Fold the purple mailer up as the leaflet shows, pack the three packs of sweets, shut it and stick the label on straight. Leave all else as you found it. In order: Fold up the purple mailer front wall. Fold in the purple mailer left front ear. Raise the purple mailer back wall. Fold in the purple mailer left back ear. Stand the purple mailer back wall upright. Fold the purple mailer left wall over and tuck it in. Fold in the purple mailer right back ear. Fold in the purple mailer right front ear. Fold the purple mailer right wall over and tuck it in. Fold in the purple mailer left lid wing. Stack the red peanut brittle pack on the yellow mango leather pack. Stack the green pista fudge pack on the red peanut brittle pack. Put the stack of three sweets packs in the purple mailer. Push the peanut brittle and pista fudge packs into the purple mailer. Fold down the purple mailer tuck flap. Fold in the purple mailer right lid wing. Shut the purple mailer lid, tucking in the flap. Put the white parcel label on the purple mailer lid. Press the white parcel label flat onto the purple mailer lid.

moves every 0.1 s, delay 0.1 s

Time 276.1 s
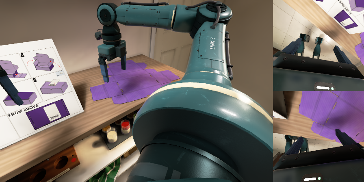C536 R477563366500600500549500587110e550513348 L425549290500600500549500587110e410504217 E439536

hold
R500498500 L500498500
R500494500e500494500 L500494500e500494500
R500487500e500487500 L500487500e500487500
R500482500e500482500 L500482500e500482500
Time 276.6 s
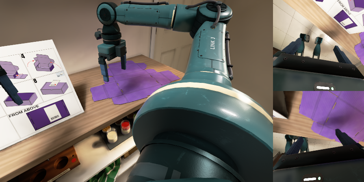C536 R477563366500600500549500587110e550514348 L425548290500600500549500587110e411504217 E439536

R500477500e500479500 L500477500e501479500
R500474500e500477499 L500474500e501477500
R500476500e500477499 L500476500e501478500
R500480500e500480500 L500480500e500480500
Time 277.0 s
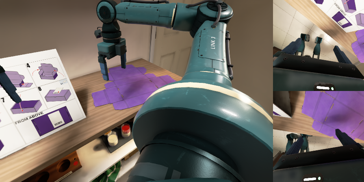C536 R477561366499600500549500587110e550513347 L425547290500600500549500587110e411504217 E439536

R500481500e500481500 L500481500e500480500
R500481500e500480500 L500481500e499480500
R500479500e500479500 L500479500e500479500
R500479500e500479500 L500479500e500479500
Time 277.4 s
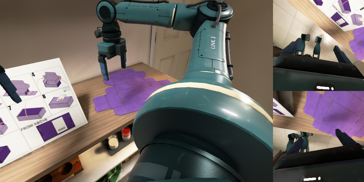C536 R477562366499600500549500587110e550513347 L425547290500600500549500587110e411504217 E439536

R500480500e500479500 L500479500e500479500
R500481500e500479500 L500480500e499480500
R500480500e500479500 L500480500e499480500
R500479500e500479500 L500480500e500479500
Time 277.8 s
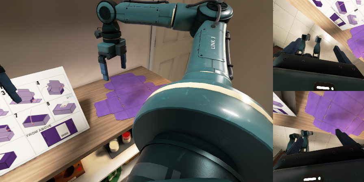C536 R477562366500600500549500587110e550513347 L425547290500600500549500587110e411504217 E439536

R500479500e500480500 L500479500e500479500
R500480500e500480500 L500480500e500479500
R500483500e500481501 L500483500e499480500
R500489500e500486501 L500489500e498485499
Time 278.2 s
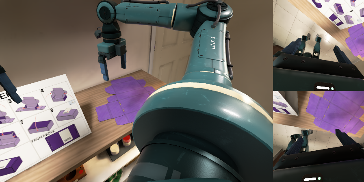C536 R477562366500600500549500587110e550513347 L425547290500600500549500587110e411504217 E439536

hold
hold
hold
hold
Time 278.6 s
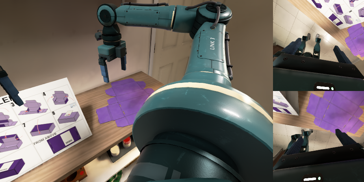C536 R477564366500600500549500587110e550513348 L425549290500600500549500587110e410504217 E439536

hold
hold
B500499499
B500496498
B500493497
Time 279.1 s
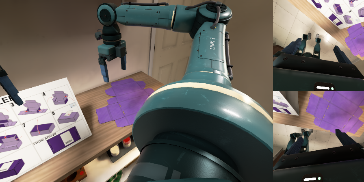C536 R477563366500600500549500587110e550513348 L425549290500600500549500587110e410504217 E439536

B500490496
B499487494
B499484493
B499482492
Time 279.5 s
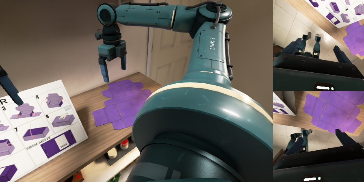C536 R477563366500600500549500587110e550513348 L425549290500600500549500587110e410504217 E439536

B499480491
B499477490
B499474488
B499472487
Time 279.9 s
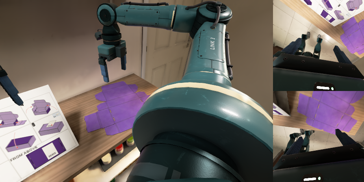C536 R477563366500600500549500587110e550513348 L425549290500600500549500587110e411504217 E439536

B499471487
B499469486
B499467485
B498465484
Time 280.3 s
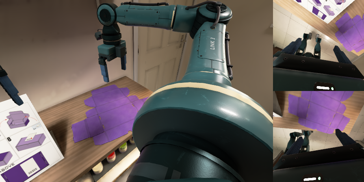C536 R477563366500600500549500587110e550513348 L425549290500600500549500587110e411504217 E439536

B498464484
B498463483
B499463483
B499462483
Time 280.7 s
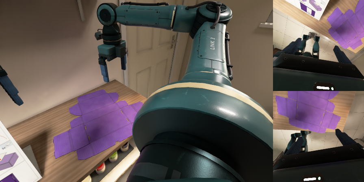C536 R477563366500600500549500587110e548513346 L425549290500600500549500587110e409504214 E439536

R500500500 B498461483
B498460482
B498460482
B498461482
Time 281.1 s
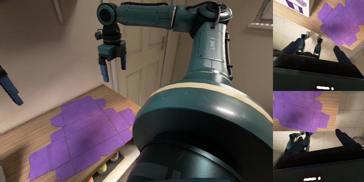C536 R477563366499600500549500587110e548513346 L425549290500600500549500587110e409504214 E439536

B498461482
B498462483
B498463483
B498464483
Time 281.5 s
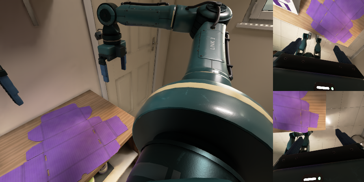C536 R477563366499600500549500587110e548513346 L425549290500600500549500587110e409504214 E439536

B499465484
B499466485
L500500500 B499467486
B499469486
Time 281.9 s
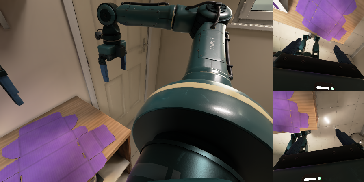C536 R477564366499600500549500587110e549513346 L425549290500600500549500587110e410504215 E439536

B499471487
B498474488
B499476489
B499478490
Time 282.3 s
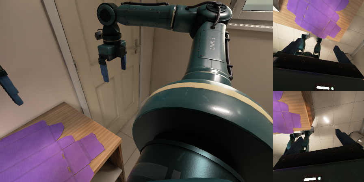C536 R477563366499600500549500587110e549513347 L425549290500600500549500587110e410504215 E439536

B499481491
B499483492
B500486494
B500489495
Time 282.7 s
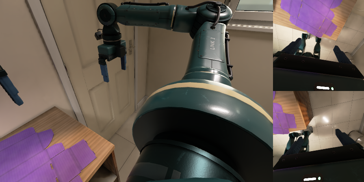C536 R477563366499600500549500587110e549513347 L425549290500600500549500587110e410504216 E439536

B500491496
B500494497
hold
hold
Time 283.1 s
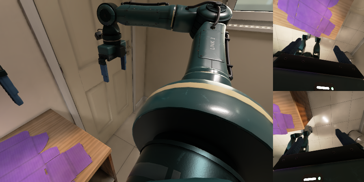C536 R477563366499600500549500587110e550513347 L425549290500600500549500587110e410504216 E439536

hold
hold
hold
E503501
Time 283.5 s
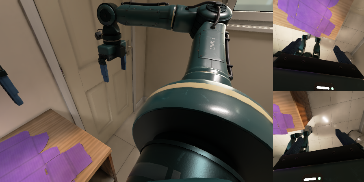C536 R477563366499600500549500587110e550513348 L425549290500600500549500587110e410504217 E439536

E519504
E546509
E580515
E610521
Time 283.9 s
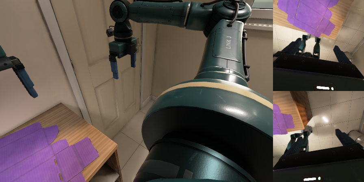C538 R493563368500600500558500581110e563513342 L433548298500600500558500581110e410503227 E446538

E632525
E640526
E634525
E615522
